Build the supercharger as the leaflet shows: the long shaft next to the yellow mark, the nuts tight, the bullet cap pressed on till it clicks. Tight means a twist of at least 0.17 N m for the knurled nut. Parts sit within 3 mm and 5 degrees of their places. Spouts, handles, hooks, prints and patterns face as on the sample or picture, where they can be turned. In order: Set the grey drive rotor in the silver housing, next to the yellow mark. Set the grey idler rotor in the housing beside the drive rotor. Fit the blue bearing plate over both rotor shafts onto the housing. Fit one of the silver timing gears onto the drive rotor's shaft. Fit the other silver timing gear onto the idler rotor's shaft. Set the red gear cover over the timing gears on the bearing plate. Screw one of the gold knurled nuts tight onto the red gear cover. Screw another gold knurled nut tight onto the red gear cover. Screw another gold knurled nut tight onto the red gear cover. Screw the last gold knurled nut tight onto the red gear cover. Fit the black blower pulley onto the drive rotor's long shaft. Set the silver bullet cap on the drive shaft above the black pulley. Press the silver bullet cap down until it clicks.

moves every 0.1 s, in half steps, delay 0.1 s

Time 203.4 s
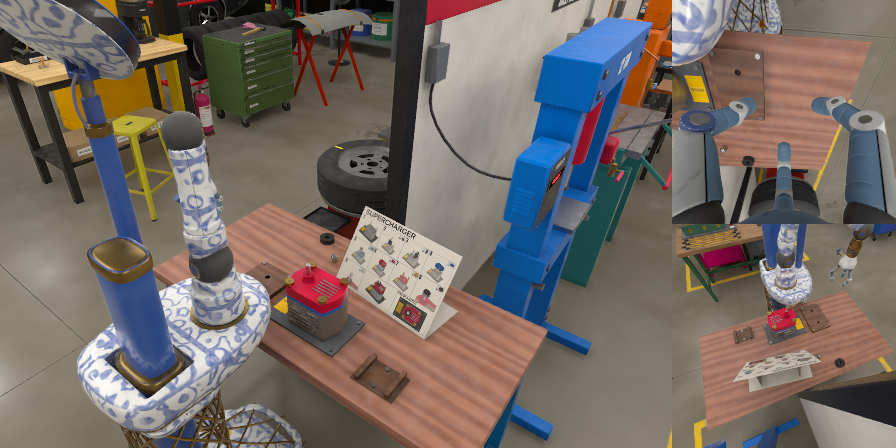C533 R394708580500600499457501590071t500456647i538522646m463522647e411604512

B506534500
B505525500
B503516500
hold
hold
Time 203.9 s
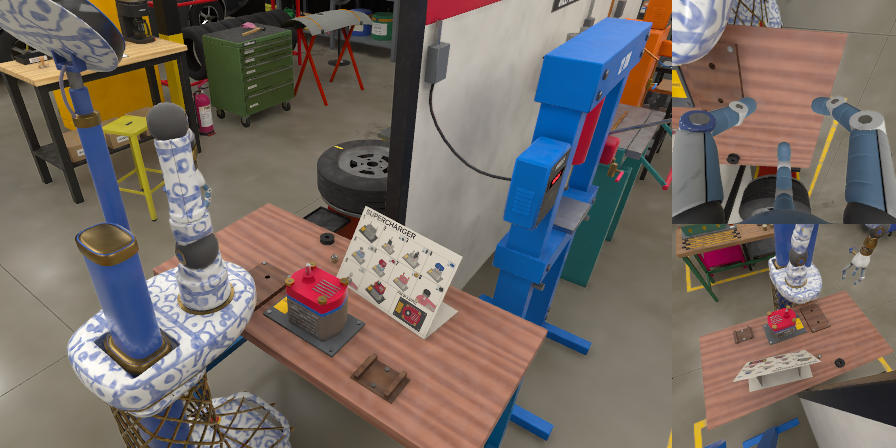C533 R384708593500600499457501590071t500456647i538522646m463522647e401604525

hold
hold
hold
hold
R502500501
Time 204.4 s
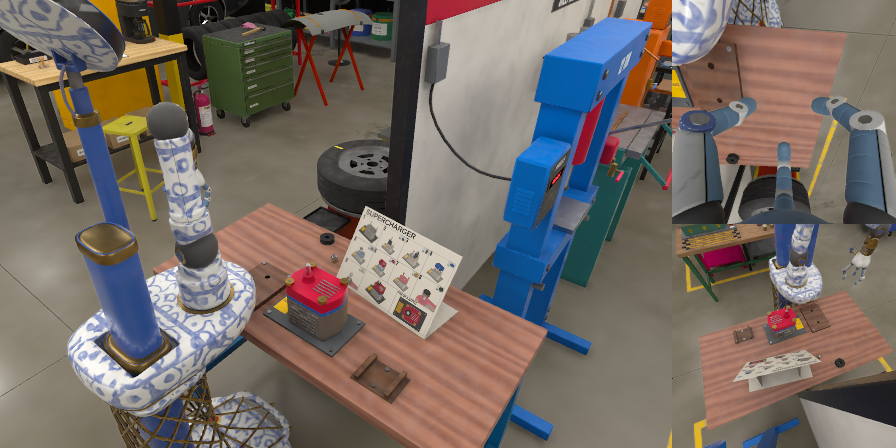C533 R384708593500600499457501590071t500456647i538522646m463522647e400604525

R513500506
R528502510
R554512521
R578524532
R591534537
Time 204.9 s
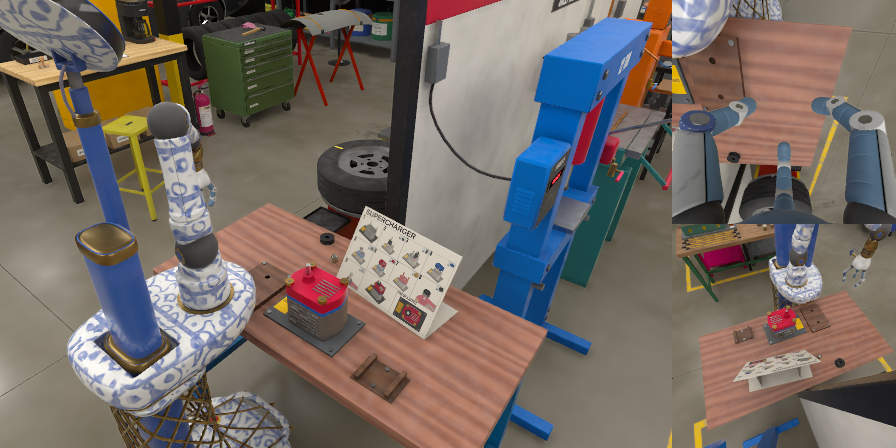C533 R389709595500600499457501590071t500456647i538522646m463522647e400605527

R594538539
R595538537501498498500
R595540537
R593540536
R593542538
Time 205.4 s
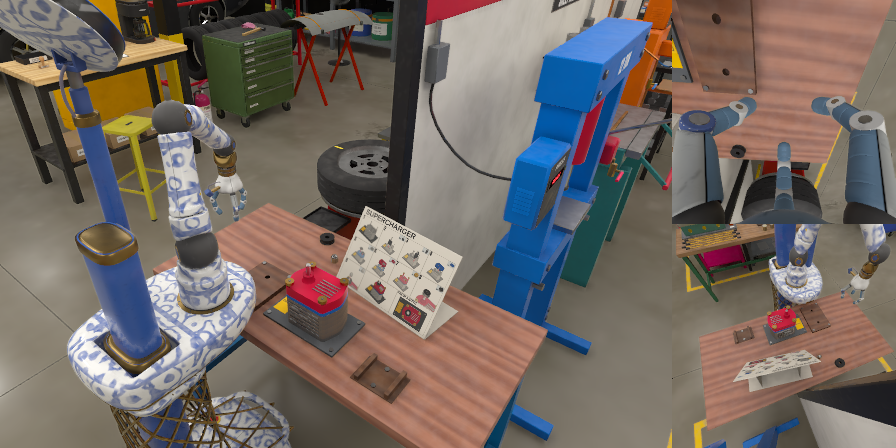C533 R413719606499600499456501590071t500456647i538522646m463522647e398609542

R593542538e515536572
R593542538
R593542536
R593542536
R593542538501500498500
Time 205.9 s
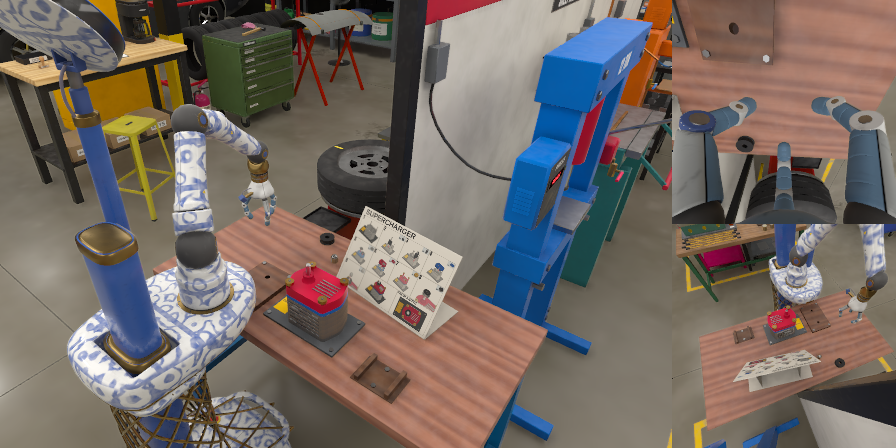C533 R438730616499600499456501590071t500456647i538522646m463522647e404619561

R590544539
R591544537
R591544537e553562549
R591544537503498499500
R588546538
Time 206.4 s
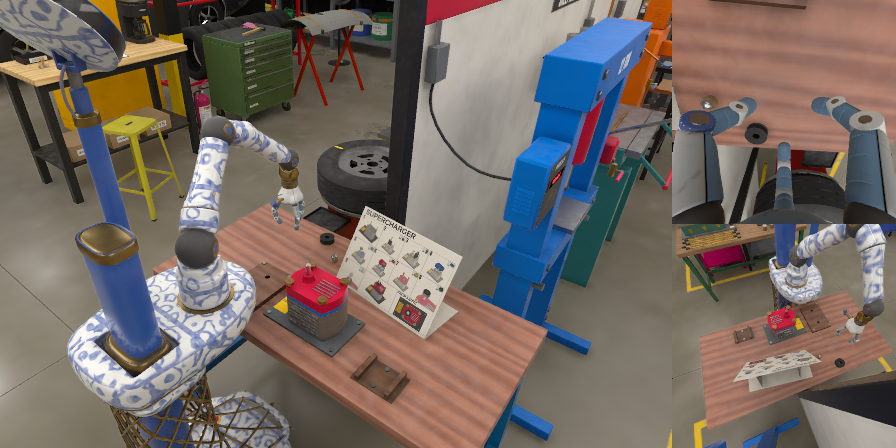C533 R462742626499600499456501590071t500456647i538522646m463522647e418634576

R588546538
R588546538501500498500
R581546535
R570544530
R549534523
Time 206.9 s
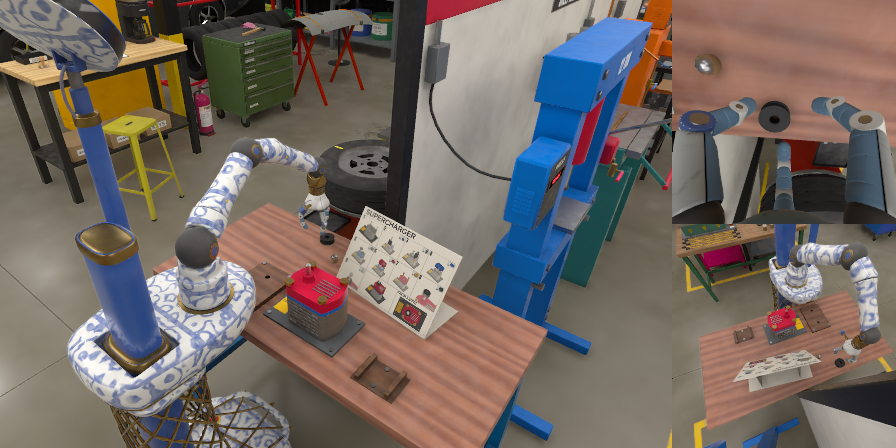C533 R485755636499600498455501590071t500456647i538522646m463522647e435655584

R529522515
R510510507
hold
hold
hold
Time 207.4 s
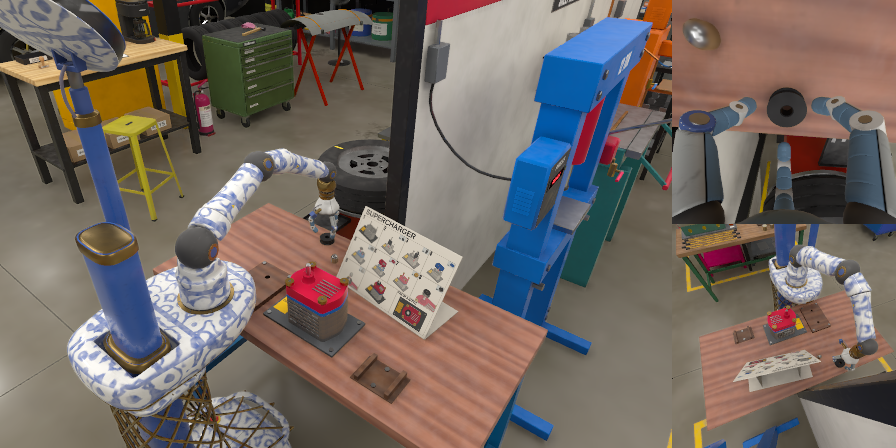C533 R492760639500600499455501590071t500456647i538522646m463522647e442664585

R500510504
R499524506502500501500
R499536506501500503500
R498538504
R499534502
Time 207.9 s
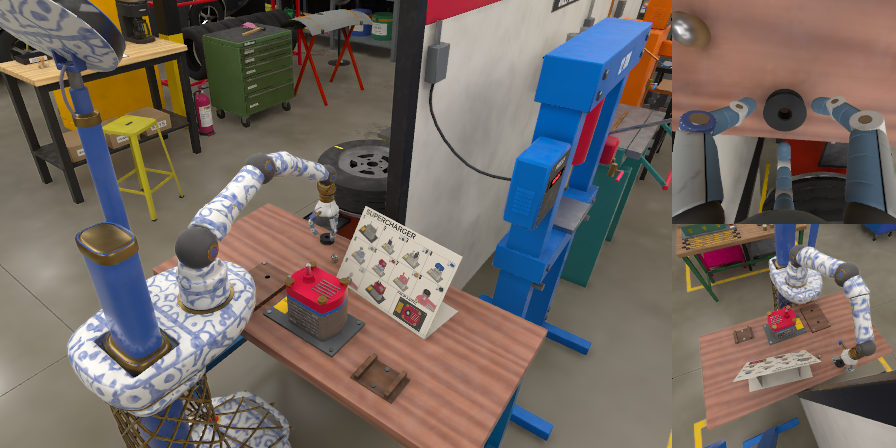C533 R492765640499600500455500590071t500456647i538522646m463522647e443668586

R500526500
R500514500
hold
hold
Rt500503500i498499500m503498500
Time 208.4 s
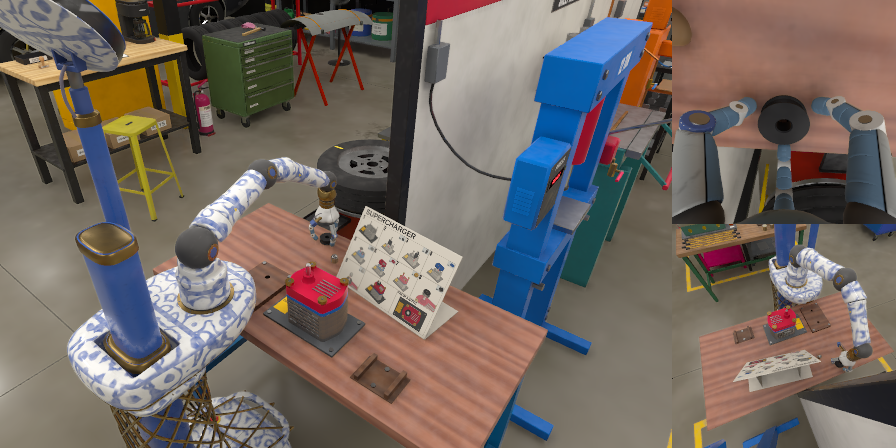C533 R492770641499600500456500590071t500456647i538522646m463522647e444672586

Rt500508500i493496500m508496500
Rt500512500i490494500m511494500
Rt500512500i490494500m510494500
Rt500503499i496498499m505497498
Rt500509497i488493496m513492495
Rt500518493i478487490m523486489
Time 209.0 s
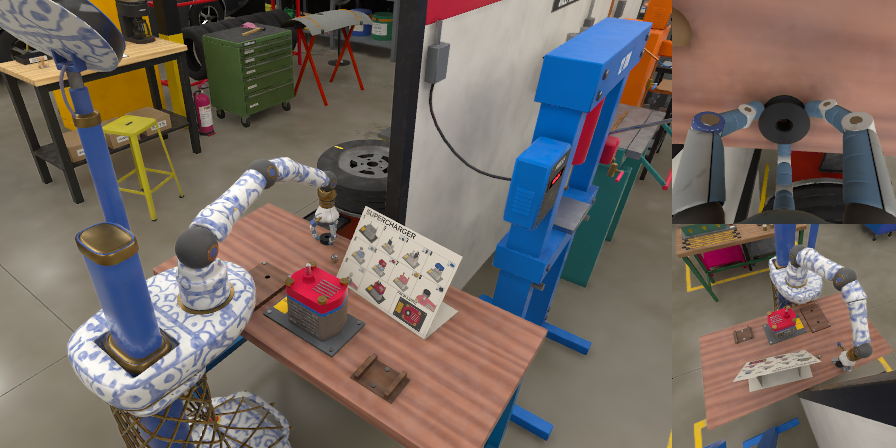C533 R492770641499600500456500590054t500465647i531518647m470518647e444672586

Rt500522492i474485488m526484487
hold
hold
R500488500m525485488
R500478500
R500474500e491486500
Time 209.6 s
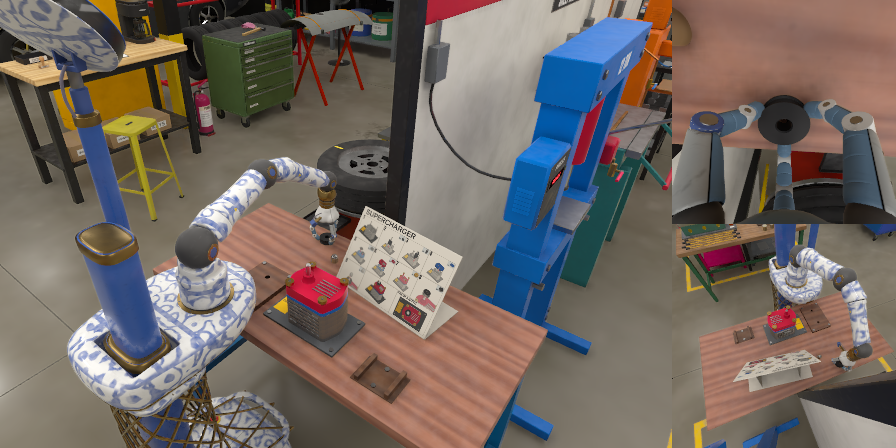C533 R492770641499600500456500590051t500467646i529517646m472517646e444671586

R501478498
R500484500
hold
hold
hold
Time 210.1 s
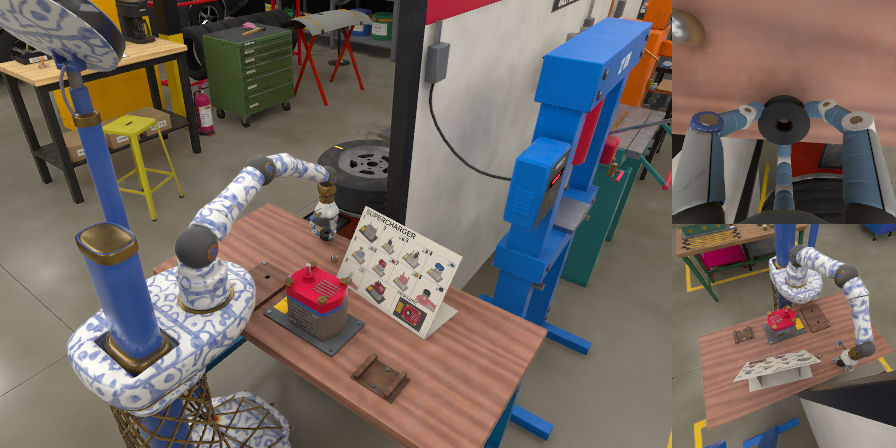C533 R492765641499600500456500590051t500467646i529517646m472517646e442669586

B498502500
B491507500
B482514500
B474521500
B470525500
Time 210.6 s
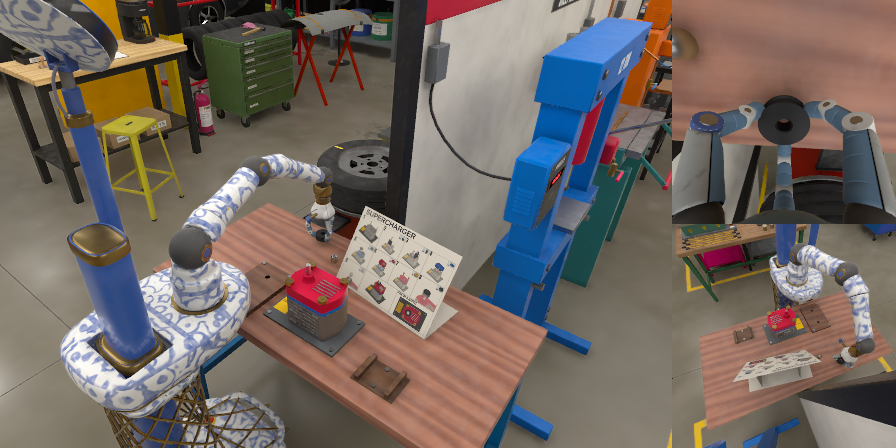C533 R486765639499600500456500590051t500467646i529517646m472517646e438669585

B470525500
B473521500
B480516500
B489509500
hold
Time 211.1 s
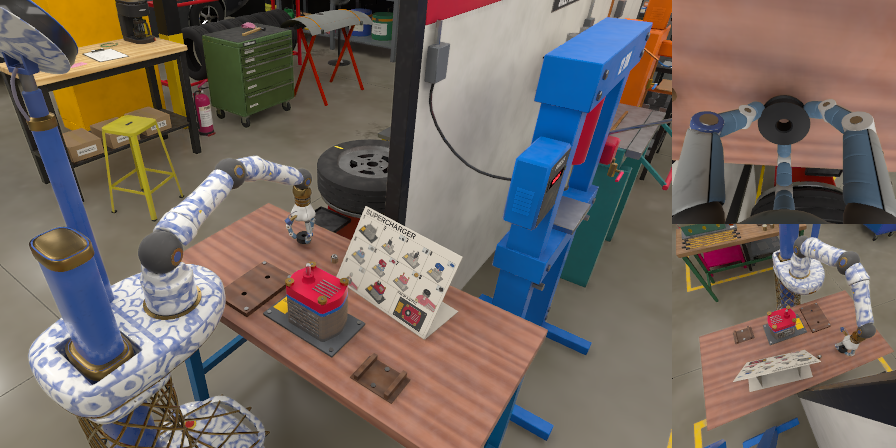C533 R469765635499600500455500590051t500467646i529517646m472517646e420669581

hold
hold
hold
hold
hold
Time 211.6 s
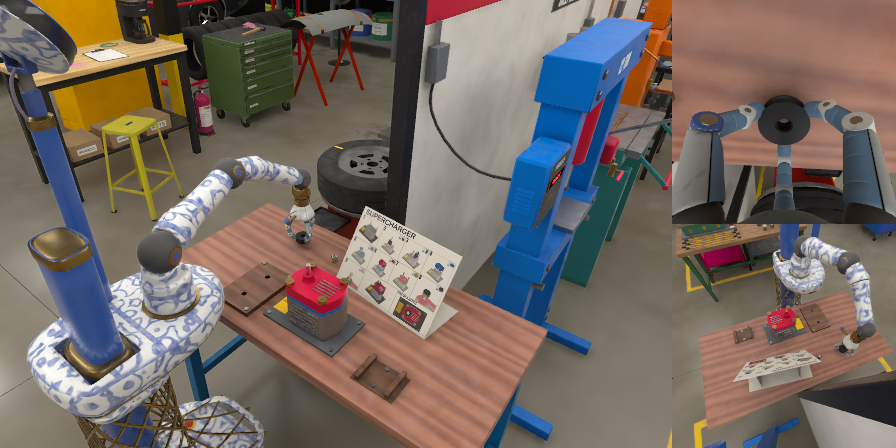C533 R469765635499600500455500590051t500467646i529517646m472517646e419669581

R501486487t500521492m524484489
R503470473
R505450448
R506438426
R507430414
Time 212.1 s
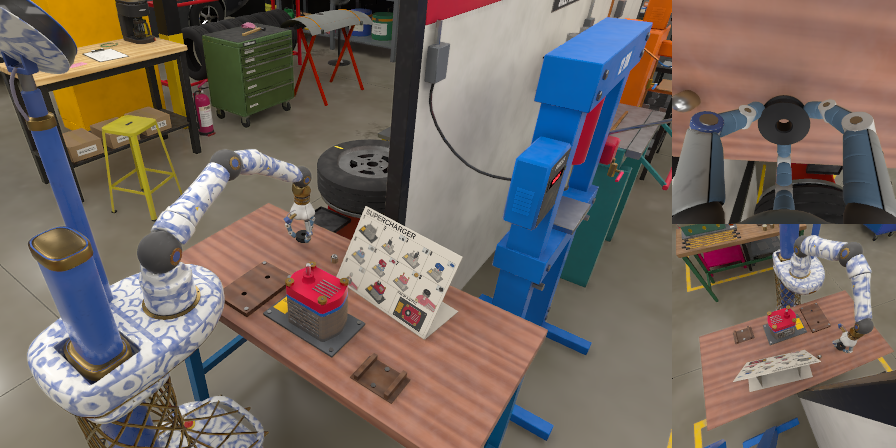C533 R470758628499600500455499590051t500467646i529517646m472516646e418660579

R508430407
R508430405
R509432404
R509434404497502501500i476484488e487434451
R509436404e485440450
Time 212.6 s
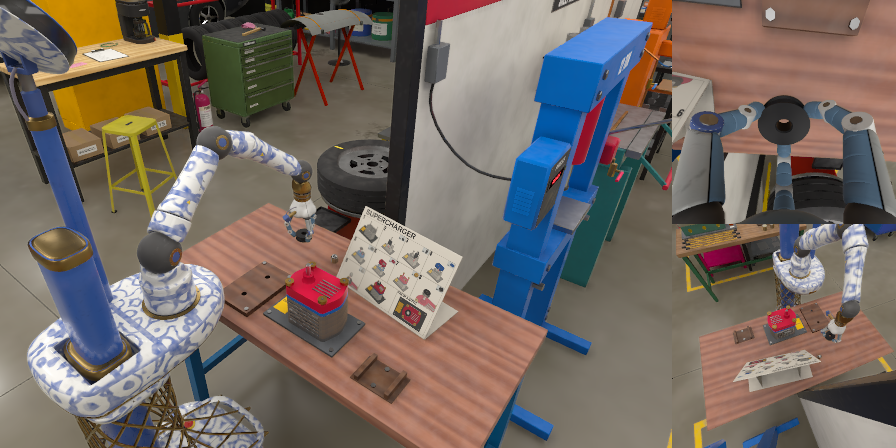C533 R472740604499600501455499590051t500467646i529517646m472516646e415637567

R507436403e486442446
R508436401
R510438402
R511440400
R509442399
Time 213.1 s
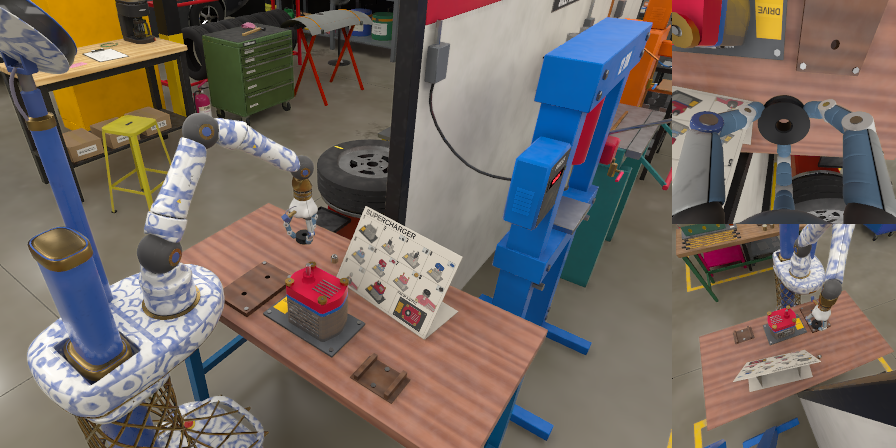C533 R475724579499600500456499590051t500467646i529517646m472516646e412621551

R509444399
R510446397
R510450396
R509456393
R510466397
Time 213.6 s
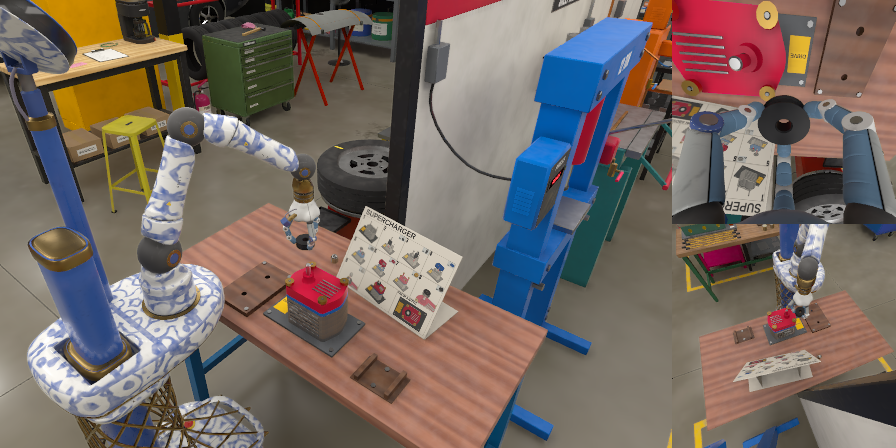C533 R478711552499600500456499590051t500467646i529517646m472516646e408611534

R510484413
R507502433497502501500
R504516460e509504504
R502522481
R501516494
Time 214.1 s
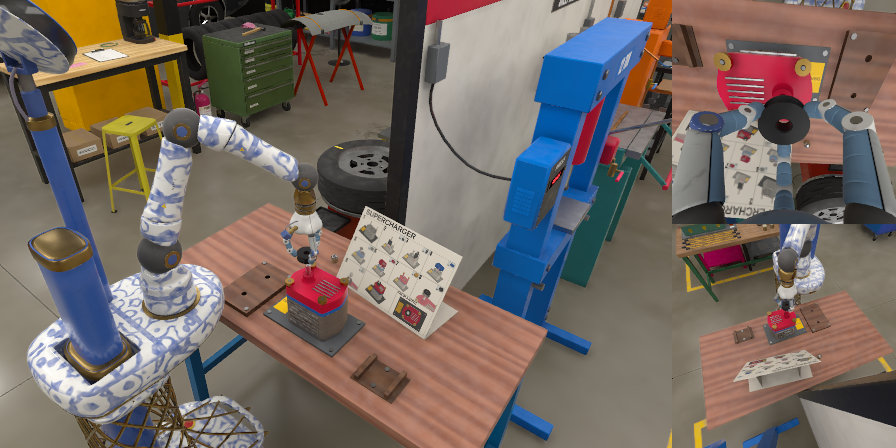C533 R480710534499600500457500590051t500467646i529517646m472516646e408609527

hold
hold
hold
R502510505
R504520506
R505522504
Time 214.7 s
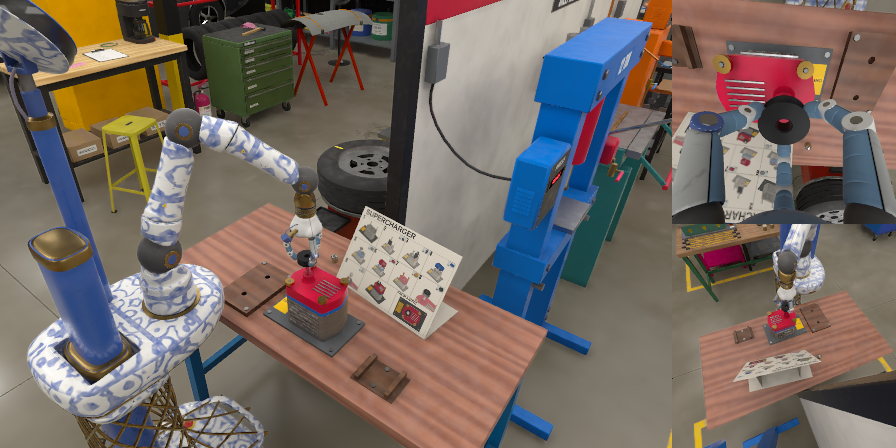C533 R480712534499600499457500590051t500467646i529517646m472516646e410610529

R501520503
R499520502
R500524500
R500528500
R500532500
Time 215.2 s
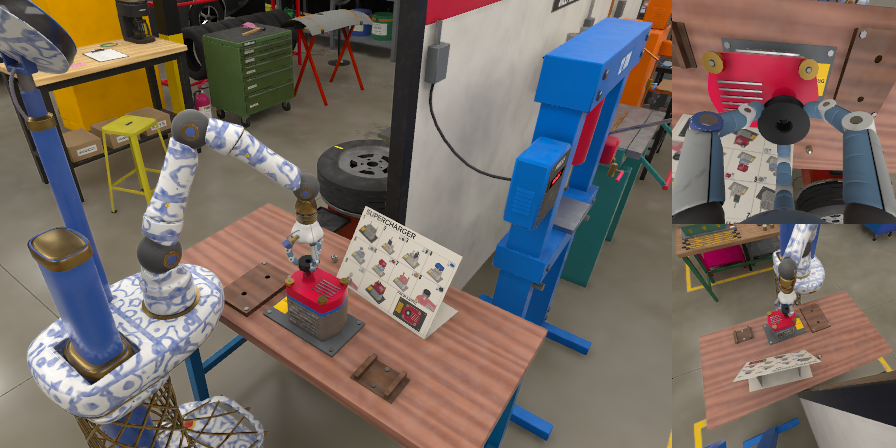C533 R480718535499600499457500590051t500466646i529516646m472516646e412611531

R500530500
R500526500
R500524500
R500520500
R500514500
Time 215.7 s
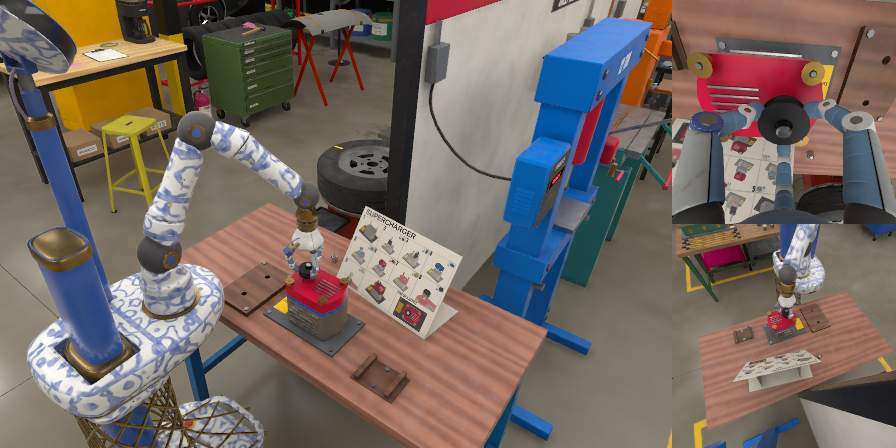C533 R480724535499600499457500590051t500466646i529516645m472516646e415613533

hold
hold
R499506502t500511497i487491496m513492496
R499500502t500500501i499500500m501500500
Rt500499500i501500500m499500500
Rt500499500i501501500m499501500
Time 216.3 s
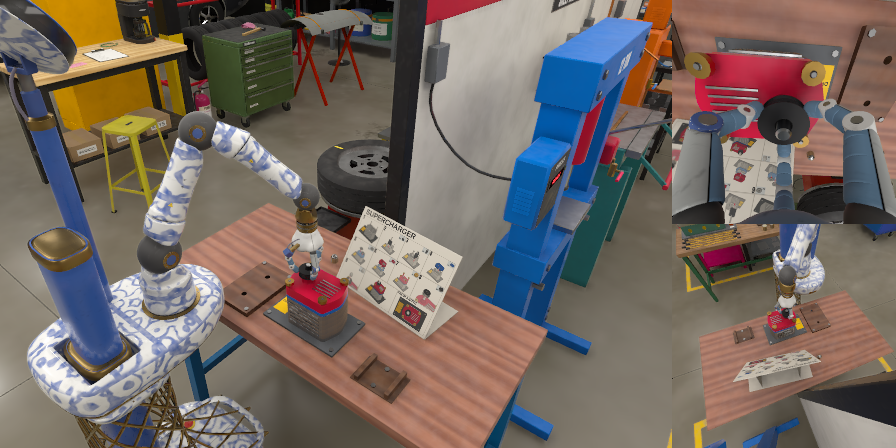C533 R480724535499600499457500590053t500465647i531517646m471517646e415613533

Rt500499499i501501500m498501500
Rt500498500i502501500m498501500
Rt500495500i504503500m495503500
hold
Rt500497500m496502500
R500496500
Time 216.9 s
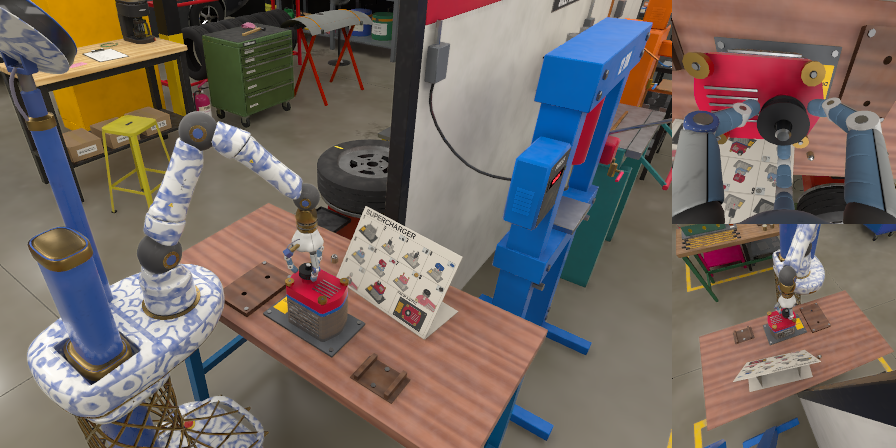C533 R480725535499600499457500590063t500460646i534520646m467519646e416613533

R500484500
R500472500t500502500i498499501m502499500
R503466503t500508500i493496501m507496500
R510468513500502500500t500512500i490494500m510494500
R524478535500504500500t500505500i496498500m504498500
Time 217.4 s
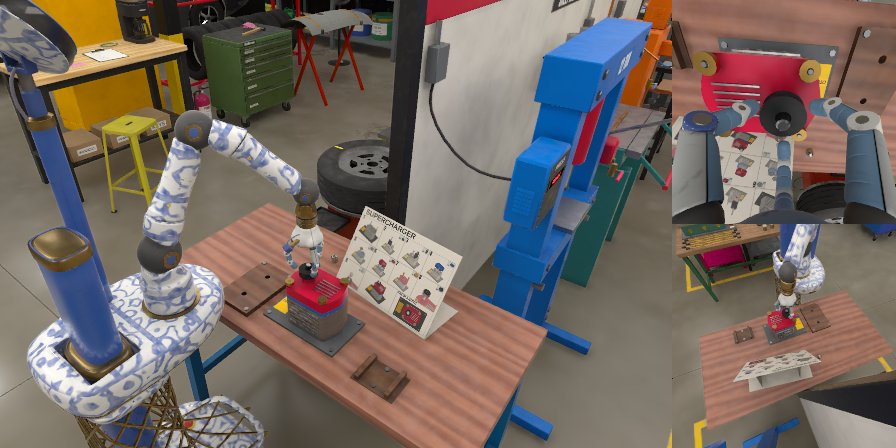C533 R480720535499600499457500590062t500461646i534519647m467519646e413612531

R538492558500506500500t500506499i492495498m508495498e517522540
R546508581500506500500t500502500i498499500m501499500
R547520592500506500500t500503499i496498499m503498499
R543530597501506498500t500510497i488493496m512493496
R538536597501506498500t500501500i499500500m501500500
